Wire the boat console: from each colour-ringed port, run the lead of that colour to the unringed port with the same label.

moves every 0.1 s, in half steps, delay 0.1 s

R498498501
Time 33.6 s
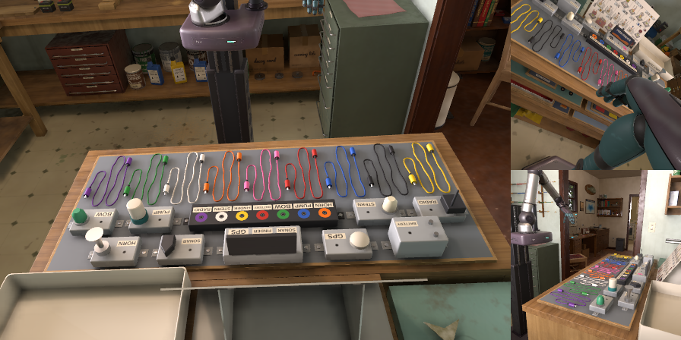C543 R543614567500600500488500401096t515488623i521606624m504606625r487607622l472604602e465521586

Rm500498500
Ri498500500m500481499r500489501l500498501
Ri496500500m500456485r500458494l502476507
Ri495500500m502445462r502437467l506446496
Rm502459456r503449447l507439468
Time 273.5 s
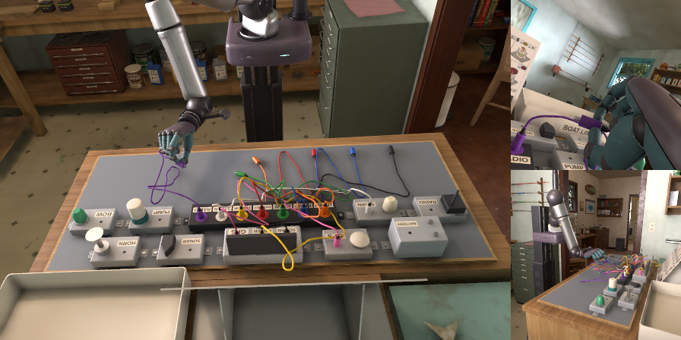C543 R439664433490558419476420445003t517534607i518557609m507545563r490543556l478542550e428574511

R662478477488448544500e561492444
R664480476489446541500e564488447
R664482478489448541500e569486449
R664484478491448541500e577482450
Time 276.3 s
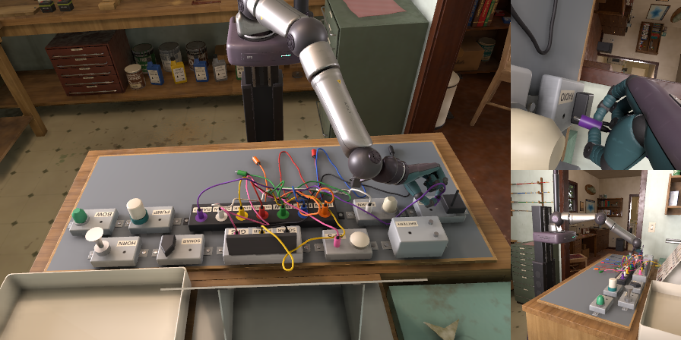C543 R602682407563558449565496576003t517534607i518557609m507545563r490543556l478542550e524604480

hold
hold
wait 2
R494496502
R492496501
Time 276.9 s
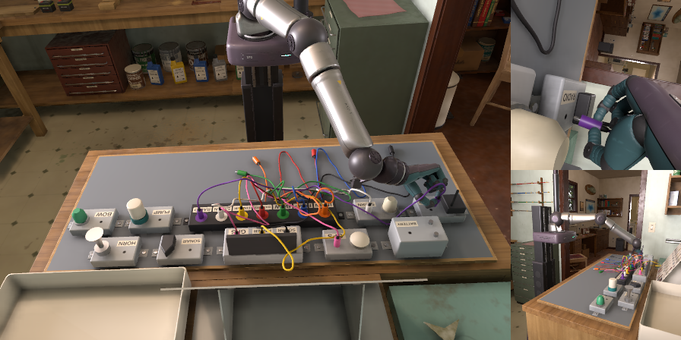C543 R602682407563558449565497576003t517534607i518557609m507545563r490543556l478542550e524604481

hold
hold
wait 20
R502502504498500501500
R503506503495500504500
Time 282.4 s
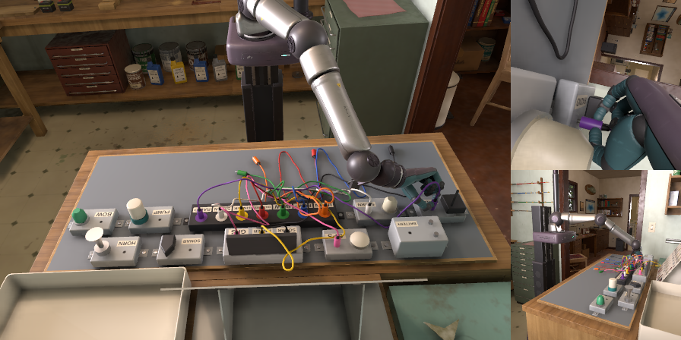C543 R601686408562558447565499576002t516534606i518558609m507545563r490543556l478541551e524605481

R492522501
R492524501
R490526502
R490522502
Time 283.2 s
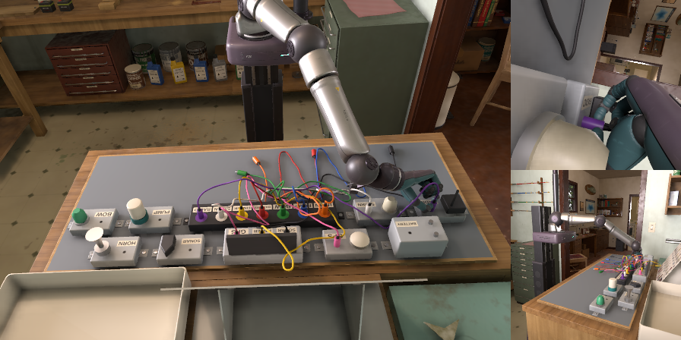C543 R601688407563557447565499576002t514535606i518559610m507545563r490543556l478541551e524608481

hold
hold
hold
Rt506524484i506475480
R494498502t505522486i505477482
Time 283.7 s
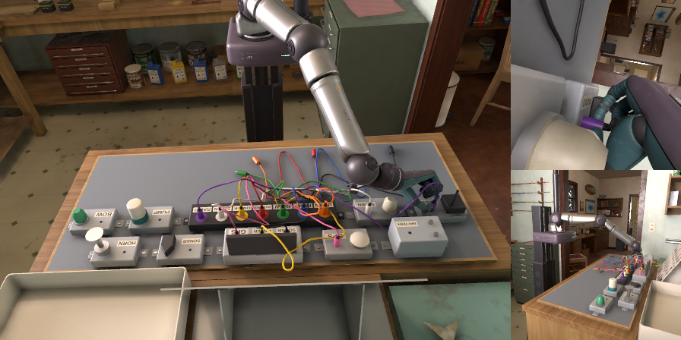C543 R601688408563557448565499576002t515535606i518558610m507545563r490543556l478541551e524607480

R484480509502502506500t502510495i502488494
R471454519507500512500t500499500i500500501
R446426532520500526500t500497500i500503500
R419404545536500543500t499495501i500504499
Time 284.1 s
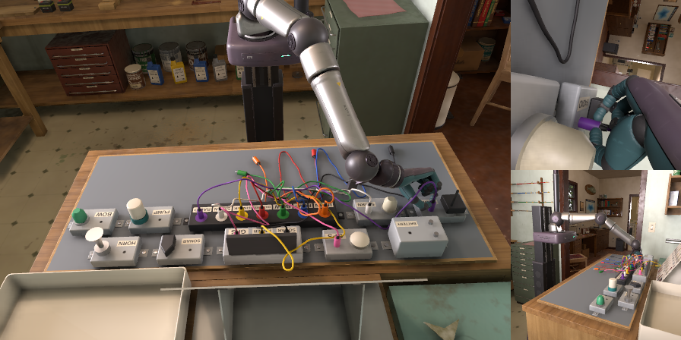C543 R599685409561561449565500576003t515535606i518559611m507545563r490543556l478541551e524603481

R392408552543500556500t500487500i499514498m500499504r500499502l500500501
R371422555544500562500t498480505i497521501m500499506r500498506l500499503
R354438555532498556500t500484503i498517501m500500506r500499504l501497504
R341450556520496546500t500491502m500500506r500498506l501498505
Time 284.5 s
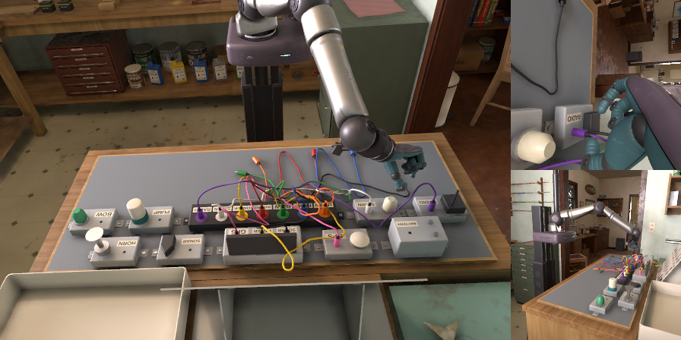C543 R581673417541584464564501576027t514518609i516576610m507544567r490542559l477541553e526583485

R336462559507494536500m500499505r500499505l501500503e477404534
R334472560499494529500t501500499m500499504l501500503
R332482560497494528500i500499500
R331488559497494528500m500500501r500500501l500500502
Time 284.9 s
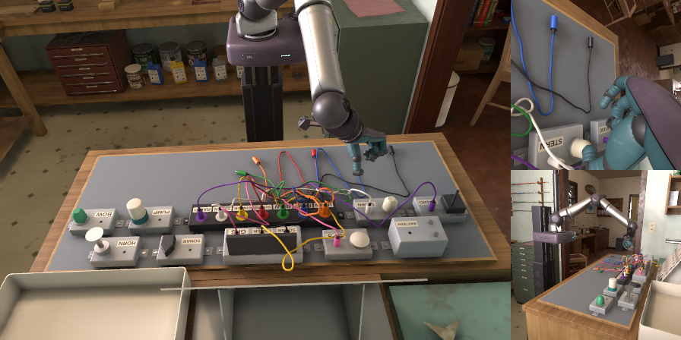C543 R556667426524592469561511578034t515513609i516581611m506543573r490541565l479539558e524567490

R333494558500494530500m500500501
R333500556503494533500t500502499i500498497l500500501
R334508555507496536500t501512497i501489497
R334514555513498540500i502489498
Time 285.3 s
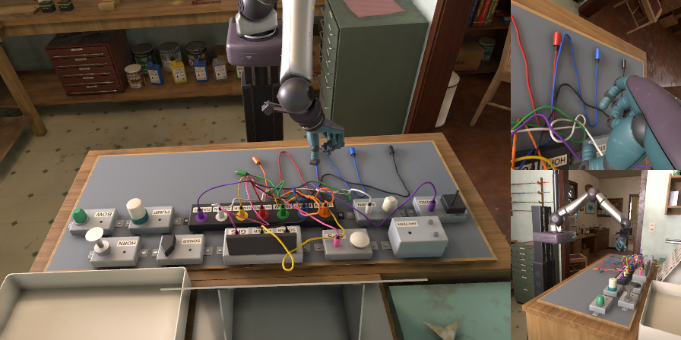C543 R529667435510594469556521580031t516515609i516579609m506543574r490540566l478539559e520557495

R338522554519498544500t502509498i501493499
R340528553527500547500t501505500i501495500
R343540549538500553500t500498499i500496498m500500499
R348552547548502558500t499493500i500499500m499500500e534614447
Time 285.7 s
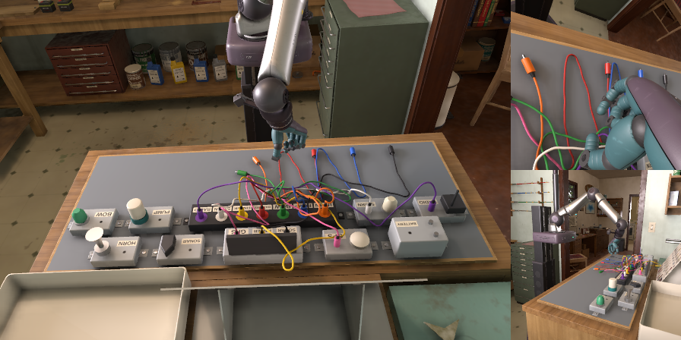C543 R503670443488597479550525583014t517527607i517568608m506543574r490540566l478539559e520558495

R366570542558502560500t500501500i500499500e542664434
R390584534564500558500t500503500m500500501e530696433
R423588524554500545500e512684447
R453586518537500530500i500497499e502654464
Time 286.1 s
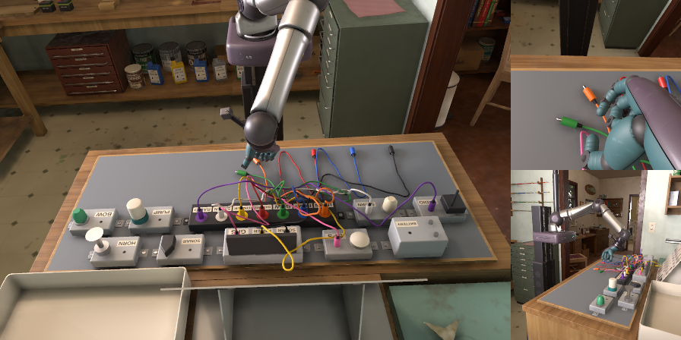C543 R481681451458590509545512588014t517526606i517567608m506543574r490540566l478539559e525578486

R477564512t501509497i502489496m500500498r500500498l501500498e504604483
R491538508507500506500t500501500i500499500m500501500r500500501l501500500e501558491
Rt500500501i499503502m500500501r500500501l500500501
Ri499506502m500500501
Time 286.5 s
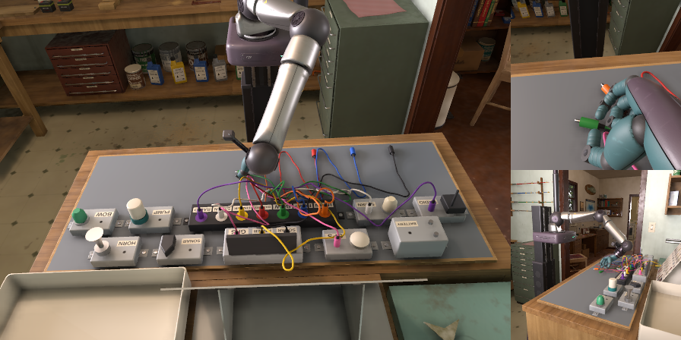C543 R477691453450584519544506589007t517530605i518562606m506544574r490540565l479539559e526598481

R498500501
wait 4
R498500501
hold
hold
R499500503
hold
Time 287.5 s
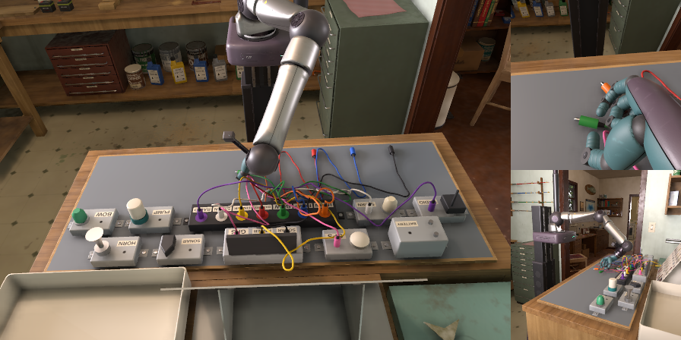C543 R477691452450584519544506589012t517528607i518566608m506543574r490540566l478539560e525599481

hold
R497506514507492497500
R497516523513488495500
R496526526513486495500
R497532519508490494500
R498532512505494496500
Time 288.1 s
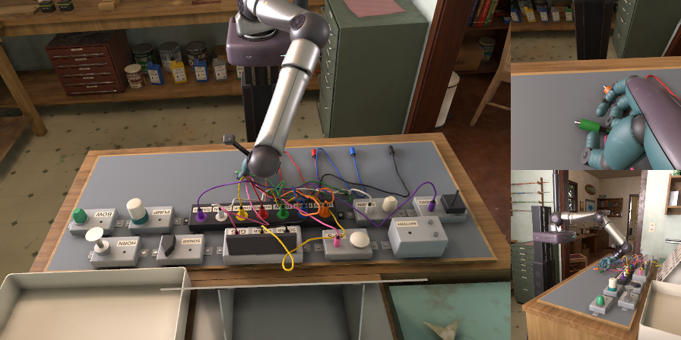C543 R477693455451584521540501592012t517528607i518566608m506543574r490540566l478539560e526601481

R499530507
R497520503
hold
hold
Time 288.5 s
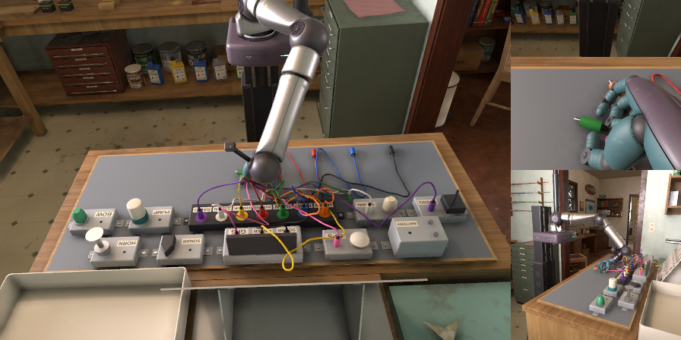C543 R477698456452585522538498593012t517528607i518566608m506543574r490540566l478539560e525604481

Rt501505500i501495500
hold
Ri500495500
Ri500495500
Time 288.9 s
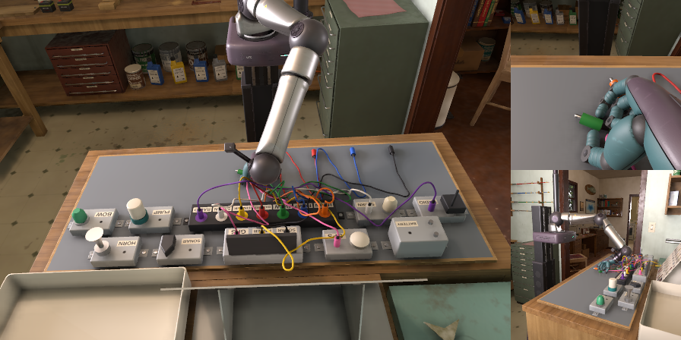C543 R477698456452585522537498593007t518532607i518562608m506543574r490540566l478539560e525605481

Rt500501500i500495500
Rt500500499i501498499
Rt500507496i501492496m500500497r500500497l501500498
Rt501512493i502488493
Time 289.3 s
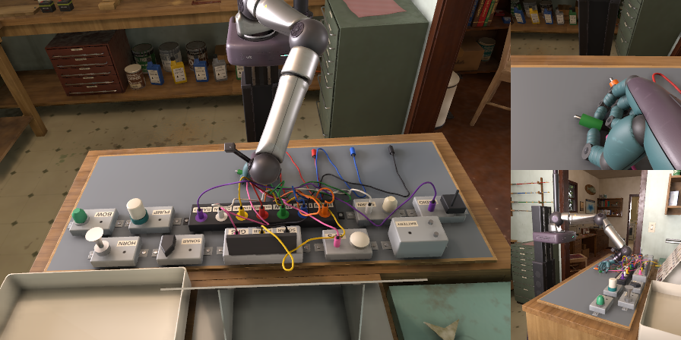C543 R477698456452585521537498593004t518532607i518559608m506543574r490540566l478539560e525605481

Rt501513493i502487493m500500497r500500497l501500497
Rm500500497r500500497
Rm500500497r500500497l501500497
Rt501513494m500500497r500500497
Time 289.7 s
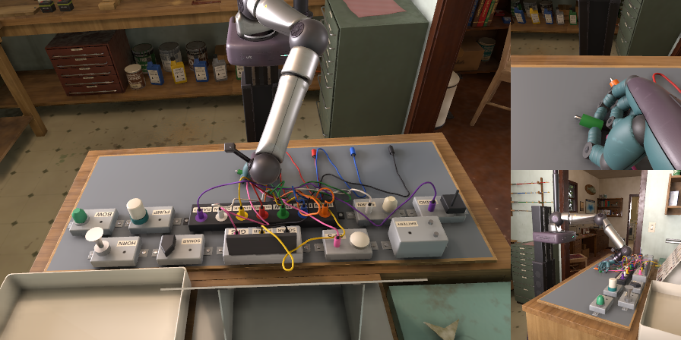C543 R477698456452585521537498593002t517534605i518558607m506543570r490540563l479539557e525605481

Rm500500497r500500497l500500498
Rm500500497l500500498
Ri503487493m500500497r500501497l500500498
hold
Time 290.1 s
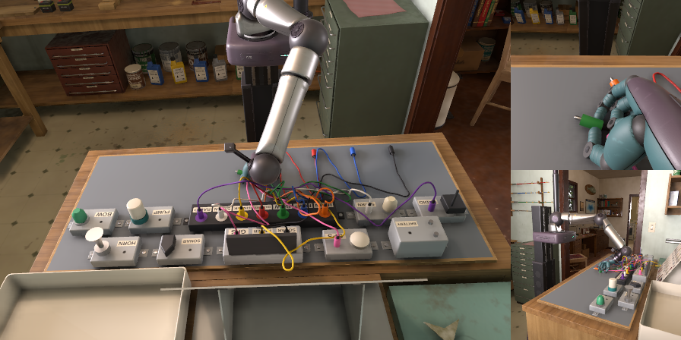C543 R477698456452585521537498593002t517534606i519558607m506544566r490540559l479539554e525605481

R499500503m500501498l500501498
hold
Rm500501498r499501499
hold
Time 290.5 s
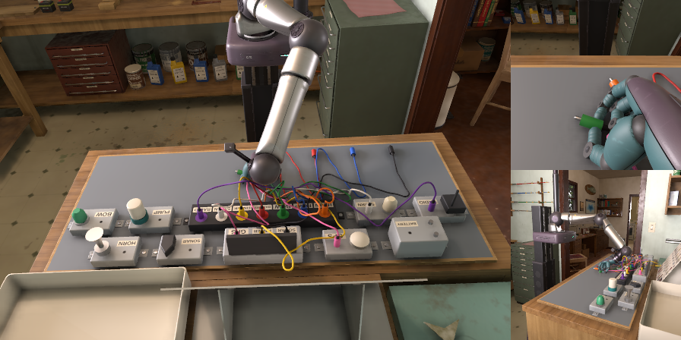C543 R477698456452585522538498593002t517534606i518558607m506544564r490541557l479540552e525605481

R499502503l500501499
Rr500501499
hold
hold
